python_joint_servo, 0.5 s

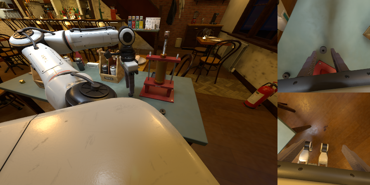R joints 140 16 -111 77 -43 98 -125, 434 -76 243, 0 0 -100, 0 -100 0, 128. L joints 69 126 -59 128 108 -93 10, 194 489 55, 0 0 -100, -8 100 0, 49. Torso joints 197. Base. Head 70 40. Camera 99 80 376, 26 72 -64, 94 -34 0
right.servo_j([2.439, 0.279, -1.944, 1.338, -0.754, 1.702, -2.190])
right.gripper.move(0.128)
left.servo_j([1.197, 2.206, -1.028, 2.238, 1.893, -1.620, 0.177])
left.gripper.move(0.049)
torso.move(0.197)
base.move(0.000, 0.000, 0.000)
head.move(1.224, 0.698)

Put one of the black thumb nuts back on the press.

left.servo_j([1.187, 2.206, -1.101, 2.264, 1.846, -1.549, 0.185])
left.gripper.move(0.045)
head.move(1.223, 0.699)
